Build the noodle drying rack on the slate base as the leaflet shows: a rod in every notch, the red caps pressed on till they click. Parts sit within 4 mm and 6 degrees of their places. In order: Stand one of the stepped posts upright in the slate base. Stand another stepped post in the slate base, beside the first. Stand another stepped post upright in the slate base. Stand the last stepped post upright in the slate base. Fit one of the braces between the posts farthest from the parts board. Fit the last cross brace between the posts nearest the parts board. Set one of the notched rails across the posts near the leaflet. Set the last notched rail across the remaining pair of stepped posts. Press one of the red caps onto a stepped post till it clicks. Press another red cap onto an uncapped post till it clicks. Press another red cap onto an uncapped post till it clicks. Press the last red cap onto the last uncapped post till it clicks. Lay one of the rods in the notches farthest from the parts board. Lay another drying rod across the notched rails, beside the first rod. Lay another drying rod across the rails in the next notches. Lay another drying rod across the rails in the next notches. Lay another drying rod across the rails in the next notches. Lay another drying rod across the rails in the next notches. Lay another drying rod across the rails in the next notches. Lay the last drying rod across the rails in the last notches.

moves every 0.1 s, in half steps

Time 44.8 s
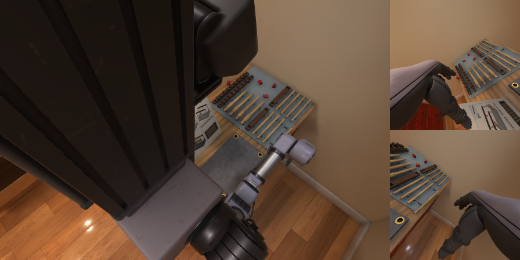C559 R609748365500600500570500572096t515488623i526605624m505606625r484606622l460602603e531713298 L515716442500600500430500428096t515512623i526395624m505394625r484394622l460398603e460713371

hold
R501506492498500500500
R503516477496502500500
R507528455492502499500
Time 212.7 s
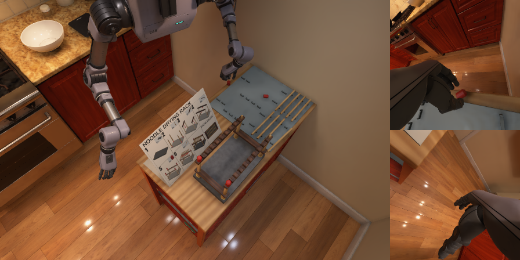C559 R387789371440579513536541416096t515488623i526605624m505606625r484606622l460602603e379725458 L553788513521598497597479486030t515476624i522431625m505431625r489460566l473462560e540701575

L500514498
hold
hold
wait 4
L500500498
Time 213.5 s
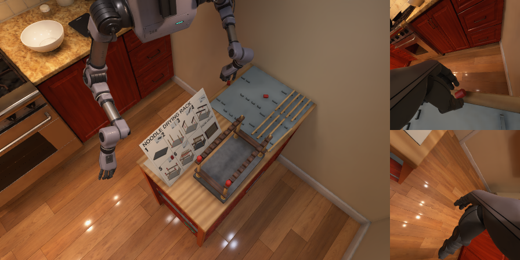C559 R387789370440579513536541416096t515488623i526605624m505606625r484606622l460602603e379725458 L553789513521598497597479486030t515476624i522431625m505431625r489460566l473462560e539703574

hold
hold
hold
L498516500
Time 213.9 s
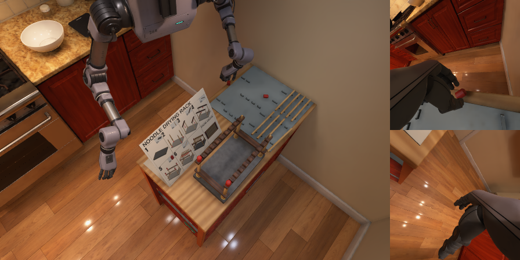C559 R387789371440579513536541416096t515488623i526605624m505606625r484606622l460602603e379725458 L553789513521598497597479486030t515476624i522431625m505431625r489460566l473462560e539703574

L498532500498502500500
L500534498
L502530500
L500518500
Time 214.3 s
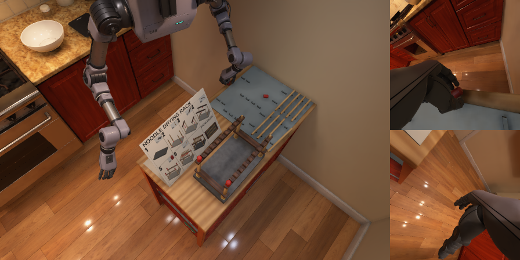C559 R387789370440579513536541416096t515488623i526605624m505606625r484606622l460602603e379725458 L553796513520598496597479485029t515476624i522431625m505432625r489460566l473462560e533708570

hold
Lm500499501
Lt500499500
Lt500498500i500502500m500500501
Lt500494500i500505500m500504501
hold
Lt500494500i500505500m500504500
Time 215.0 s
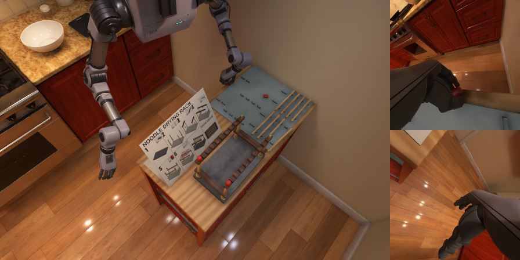C559 R387789371440579513536541416096t515488623i526605624m505606625r484606622l460602603e379725458 L553796513521598496597479485024t515474625i522435625m505435625r489460566l473462560e532709570

Lt500493500i500505500m500505500
Lt500493499i500505500m500505500
Lt500492499i499505500m500505500
Li500501500m500500499
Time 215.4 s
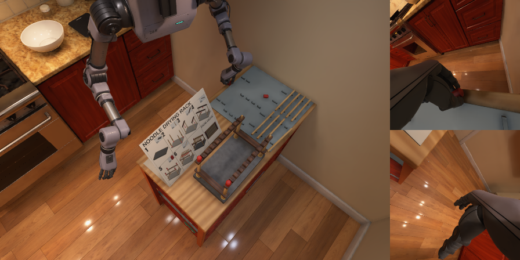C559 R387789371440579513536541416096t515488623i526605624m505606625r484606622l460602603e379725458 L553796513521598496597479485019t515473625i522439626m505439626r489460566l473462560e532709570

Lt501483496i500506498m500506497r500500499l500500499
Lt503471490i499511495m500511494r500500497l500500497
L498500500t504463484i499517493m500516492
L498486500r500500497
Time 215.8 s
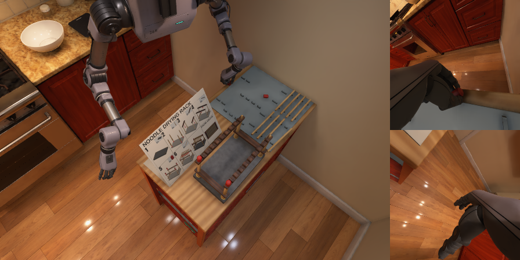C559 R387789370440579513536541416096t515488623i526605624m505606625r484606622l460602603e379725458 L553796513521598496597479485015t515470625i522440625m505439625r489460563l473462557e532709570

L500470500t504466485m500516492r500500497l500500498
L502468498502496502500i499518493l500500498
L502478496505492507500t505467486r500500497l500500498
L503482488506486513500r500499497l500500498
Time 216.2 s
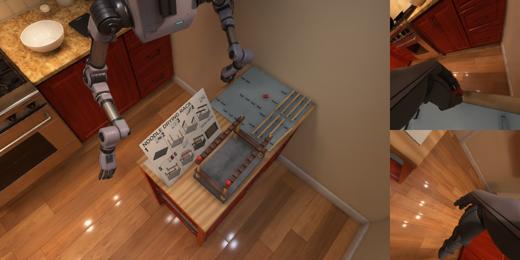C559 R387789371440579513536541416096t515488623i526605624m505606625r484606622l460602603e379725458 L553791512520598498597480487015t514469625i522439625m505439625r489460561l473462555e538704572

L506480479508480519500
L505476471511476523500r500499498l500499498
L504474465513474525500
L504474463513474527500m500516493r500499498l500499498
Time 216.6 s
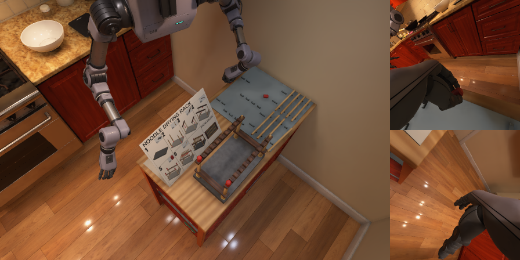C559 R387789370440579513536541416096t515488623i526605624m505606625r484606622l460602603e379725458 L553785507502600508600498504015t515469625i522439625m505440625r488459557l473462553e549704568

L506474461511474527500
L507474459511476525500
L505472459513476525500m500516492r500499499l500499499
L505472457513474525500
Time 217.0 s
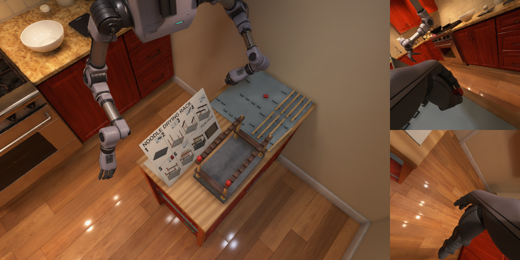C559 R387789370440579513536541416096t515488623i526605624m505606625r484606622l460602603e379725458 L553779498481597516596515523015t515469625i522439625m505439625r488458556l473461551e557705560

L505472455511474525500
L505472455511474525500
L505472455513474525500
L507474455513474525500
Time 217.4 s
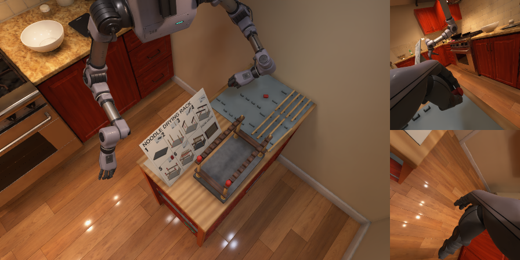C559 R387789370440579513536541416096t515488623i526605624m505606625r484606622l460602603e379725458 L554773490462591519587528542015t515469625i522439625m505439625r488457555l472460551e561708553

L505474455511474525500
L505474455511476523500
L505472453513474525500
L504472451513474525500
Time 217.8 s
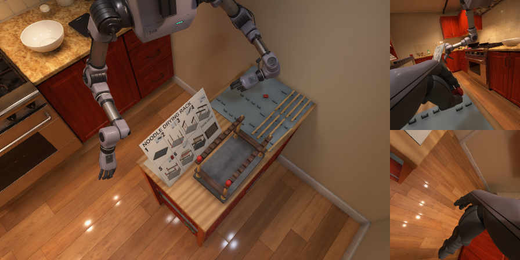C559 R387789370440579513536541416096t515488623i526605624m505606625r484606622l460602603e379725458 L554766478440578517568539562015t515469625i522439625m505439625r488457555l472460551e563710546

L505474453511474525500
L505472453511474525500
L506472451513472525500
L506474451513474523500
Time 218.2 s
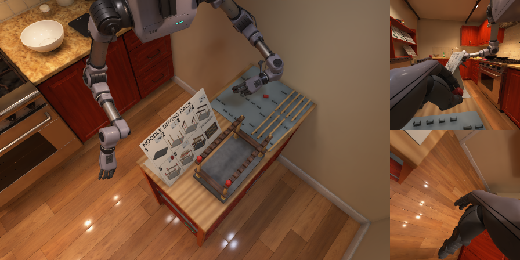C559 R387789370440579513536541416096t515488623i526605624m505606625r484606622l460602603e379725458 L555759467423564510546543578015t515469625i522439625m505439625r488457555l472460551e564711542

L503474453511474523500
L502472451511472525500
L504472451513472523500
L504474451513474523500
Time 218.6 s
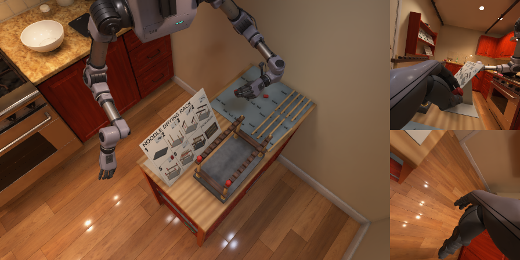C559 R387789370440579513536541416096t515488623i526605624m505606625r484606622l460602603e379725458 L555752456413549499521541589015t515469625i522439625m505440625r488457555l472460551e564712540

L502474451511474523500
L502472451511472525500
L503474453511472523500
L500474452511472523500
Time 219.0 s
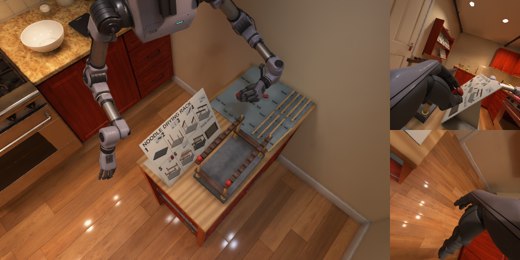C559 R387789370440579513536541416096t515488623i526605624m505606625r484606622l460602603e379725458 L556746444407533484496534594015t515469625i522439625m505440625r488457555l472460551e562713540

L500474450511472525500
L500474450511472525500
L500474452511474523500
L500476452513474523500
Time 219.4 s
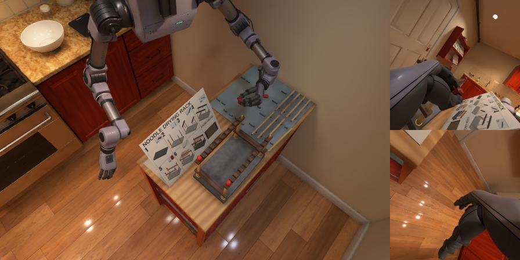C559 R387789371440579513536541416096t515488623i526605624m505606625r484606622l460602603e379725458 L556739432407517467472523593015t515469625i522439625m505440625r488457555l472460551e560715540

L500478452513472523500
L498478452511472525500
L497480452511474523500
L497486458508478519500
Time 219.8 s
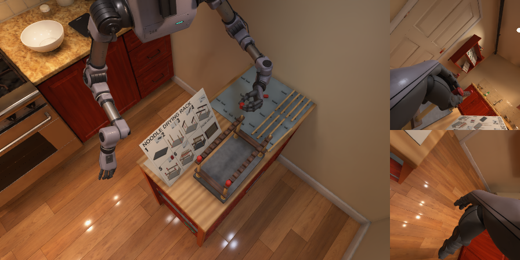C559 R387789371440579513536541416096t515488623i526605624m505606625r484606622l460602603e379725458 L556734421413505450451507587015t515469625i522439625m505440625r488457555l472460551e554719539

L498492468508482515500
L501500474505490509500
L499510478
L500518486500498500500
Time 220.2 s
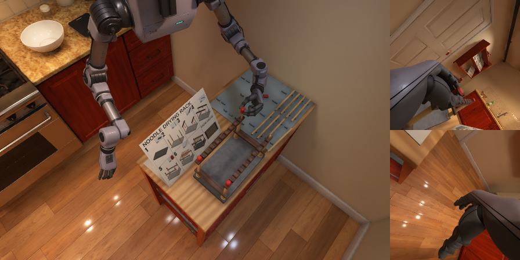C559 R387789371440579513536541416096t515488623i526605624m505606625r484606622l460602603e379725458 L556733415417500444444500583015t515469625i522439625m505440625r488457555l472460551e548723535

L500522496
L500516502
hold
hold
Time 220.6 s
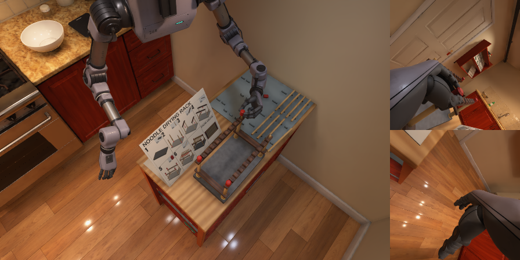C559 R387789370440579513536541416096t515488623i526605624m505606625r484606622l460602603e379725458 L556737414418500443443500582015t515469625i522439625m505440625r488457555l472460551e547724534

hold
L500502500504500498500
L502504498506500495500
L504506498506500495500
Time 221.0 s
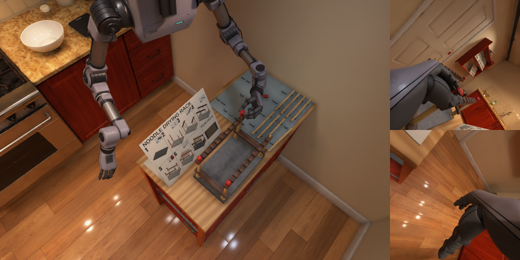C559 R387789370440579513536541416096t515488623i526605624m505606625r484606622l460602603e379725458 L556737414418504443443499582015t515469625i522439625m505440625r488457555l472460551e547724534

L504504500506500497500
L502504500506500497500
L500508500
L500510500
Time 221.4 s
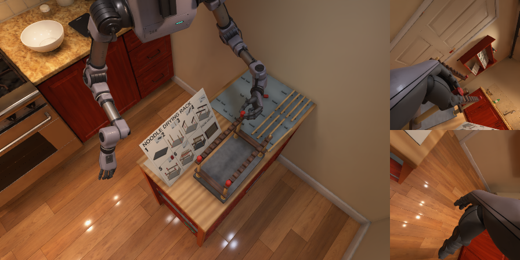C559 R387789370440579513536541416096t515488623i526605624m505606625r484606622l460602603e379725458 L557739414418506443443497582015t515469625i522439625m505440625r488457555l472460551e546724534

L500510500
L500506500
hold
hold
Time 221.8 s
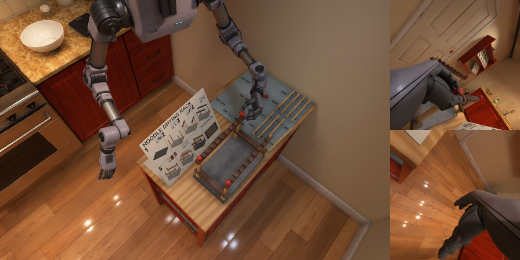C559 R387789370440579513536541416096t515488623i526605624m505606625r484606622l460602603e379725458 L557740414418506443443497582015t515469625i522439625m505440625r488457555l472460551e546724534

L502508500
L502516500498500502500
L500518500
L500514500500500500500
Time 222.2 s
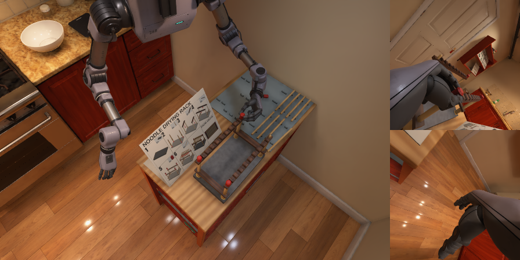C559 R387789370440579513536541416096t515488623i526605624m505606625r484606622l460602603e379725458 L557743414418505443443497582015t515469625i522439625m505440625r488457555l472460551e546725533

L500512500t505468486i498519492l500499500
L500514500
L498518500
L498520502
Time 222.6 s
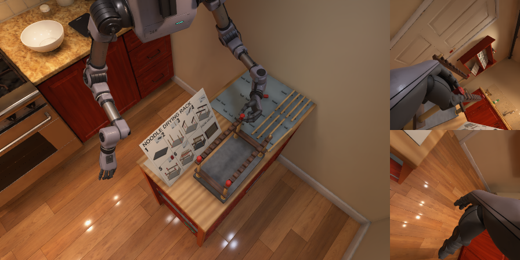C559 R387789370440579513536541416096t515488623i526605624m505606625r484606622l460602603e379725458 L557744413418505443443498582015t518469625i522439625m505440625r488457555l472460551e545725531

L498520504
L499516506t500468486m500515493
L499508506t501466485i499517493
L499502506
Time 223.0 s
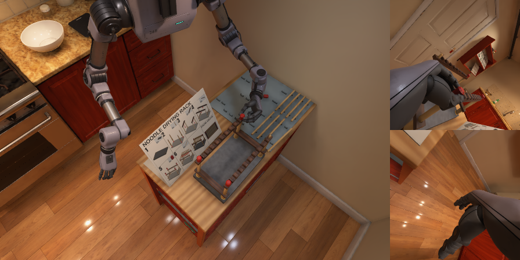C559 R387789370440579513536541416096t515488623i526605624m505606625r484606622l460602603e379725458 L557744413418505443443498582015t518469625i522439625m505440625r488457555l472460551e545725531

L498496504
L498492502
L500492502
hold
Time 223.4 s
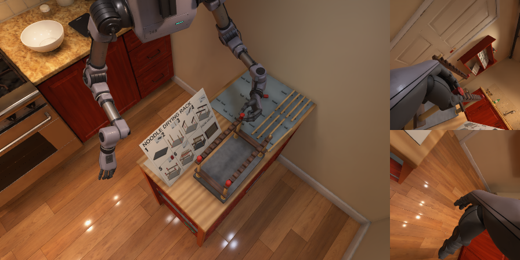C559 R387789370440579513536541416096t515488623i526605624m505606625r484606622l460602603e379725458 L557743414418506443443498582015t516469625i522439625m505439625r488457555l472460551e546725532

L500498500
hold
Lt504474490i499513495m500513494
L500502500t501491498i500505499m500505499
L500506500t500501500i500499500m500499500
hold
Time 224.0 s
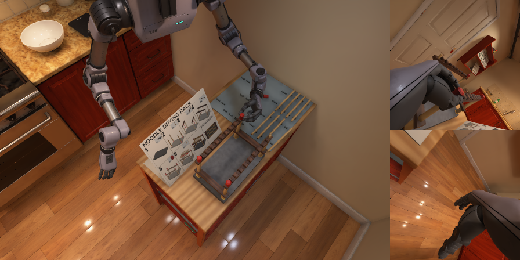C559 R387789370440579513536541416096t515488623i526605624m505606625r484606622l460602603e379725458 L557744414418506443443498582018t516471625i522438626m505438626r488457555l472460551e545725532

Li500499500
Lt500500499i500499500m500499500
L502500502t500502500i500497500m500497500
L511492507t500506499i501494499m500493499r500501503l500501502
L520484514r500503506l501502505
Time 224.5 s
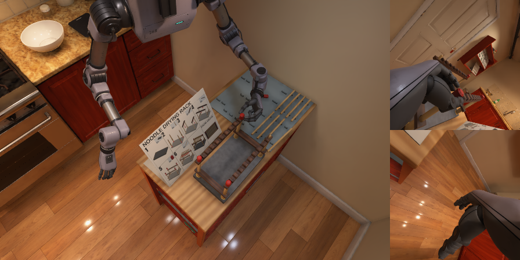C559 R387789370440579513536541416096t515488623i526605624m505606625r484606622l460602603e379725458 L558743415418505443443497582026t515475624i522433625m505433625r488458557l472460552e547724533

L520486516504496502500t500503500r500503507l501503505
L514494513510490503500i500499500m500499500r500502506l500502506
L512502517517484504500t500499500r500500505
L513506525521478506500l500500503
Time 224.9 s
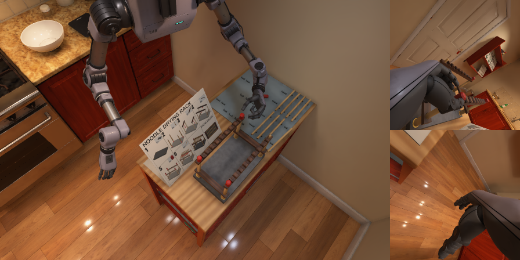C559 R387789370440579513536541416096t515488623i526605624m505606625r484606622l460602603e379725458 L562742418423510437436488576030t515476624i522431625m505431625r489460564l473463558e548722539

L518508530525474505500
L518508532525474505500r500500501
L520510532525474507500
L520514534525472507500
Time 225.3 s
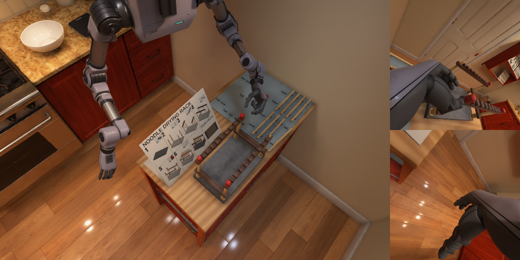C559 R387789371440579513536541416096t515488623i526605624m505606625r484606622l460602603e379725458 L567744425436520426424472558030t516476624i522431625m505431625r489460566l473462559e542721548

L520514536525472505500
L522514538527472505500
L524516537527474507500
L522518538525472507500
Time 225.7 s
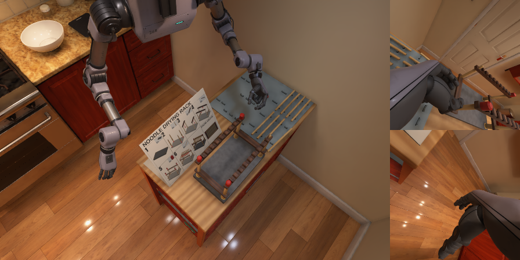C559 R387789370440579513536541416096t515488623i526605624m505606625r484606622l460602603e379725458 L572747432449532420416460537030t516476624i522431625m505431625r489460566l473462559e537720553

L522518538525472505500
L522520538527474507500
L524518537527474507500
L524518537527472505500
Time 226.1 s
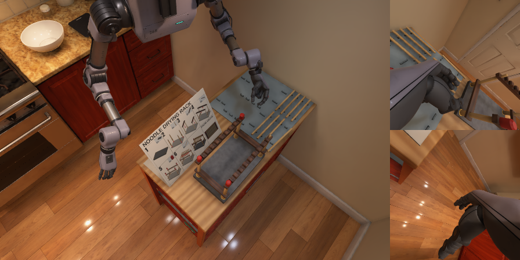C559 R387789371440579513536541416096t515488623i526605624m505606625r484606622l460602603e379725458 L578752442465547419413451508030t516476624i522431625m505431625r489460566l473462559e535719556

L525520539527472505500
L525522539527472507500
L527520539527474507500
L526520537529474507500
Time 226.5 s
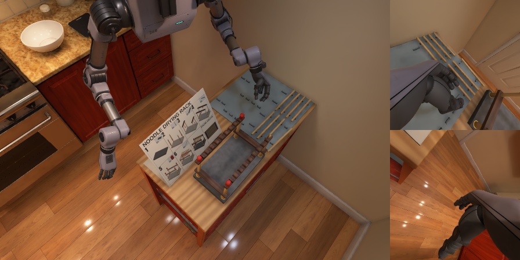C559 R387789371440579513536541416096t515488623i526605624m505606625r484606622l460602603e379725458 L585757450479561424417448481030t516476624i522431625m505431625r489460566l473462559e535719556

L526520537529472507500
L524522537529472507500
L524522537527474507500
L524522537527474507500
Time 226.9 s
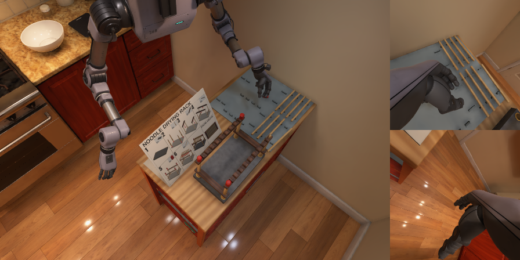C559 R387789370440579513536541416096t515488623i526605624m505606625r484606622l460602603e379725458 L591761459490575434426450454030t516476624i522431625m505431625r489460566l473462559e537720552

L526520535529474507500
L524522535529474507500
L524522533529474507500
L524524533529472507500
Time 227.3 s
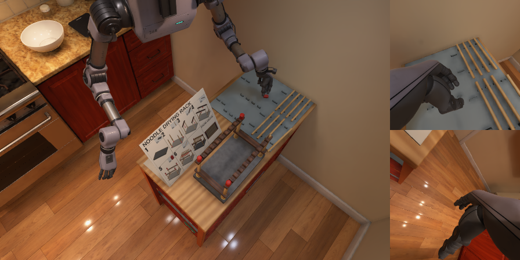C559 R387789371440579513536541416096t515488623i526605624m505606625r484606622l460602603e379725458 L597766467498587450440459431030t516476624i522431625m505431625r489460566l473462559e539723545

L524524531527472507500
L524524531527474507500
L522524530527474505500
L522526530527474505500
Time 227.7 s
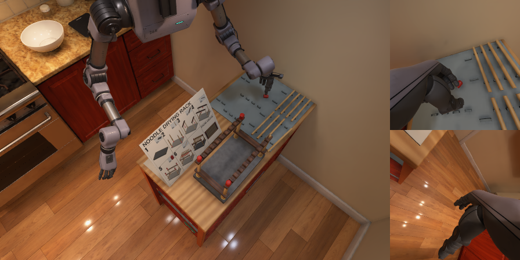C559 R387789370440579513536541416096t515488623i526605624m505606625r484606622l460602603e379725458 L602772475503595469458473413030t516476624i522431625m505431625r489460566l473462559e541726535

L521528528527474507500
L521528526527474507500
L519530522527474505500
L516534520527474505500
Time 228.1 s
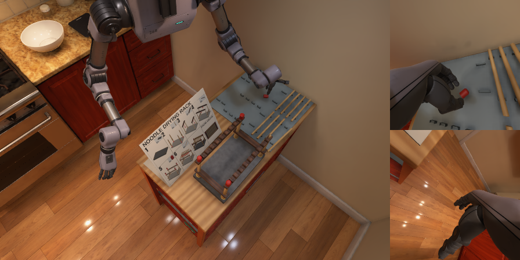C559 R387789370440579513536541416096t515488623i526605624m505606625r484606622l460602603e379725458 L606778481502599486475487404030t516476624i522431625m505431625r489460566l473462559e544727524

L512534515523478505500
L507530507517484504500
L502528504510490503500
L500526500
